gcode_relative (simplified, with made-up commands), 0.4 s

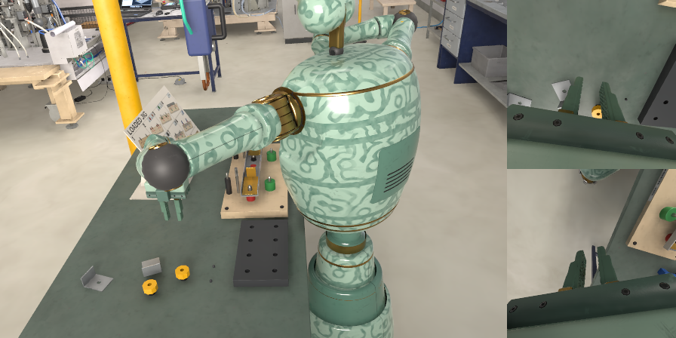R 338 -281 1079, 0 0 -100, 25 97 0, 20. L 266 440 974, 0 0 -100, -77 -64 0, 27. Base. Camera -673 888 1693, 67 -54 -50, -66 -75 -8

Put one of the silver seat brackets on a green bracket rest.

T2 G91 G1 X-23.4 Y68.7 Z-9.4 A-0.6 B-0.4 C16.1 S27.4
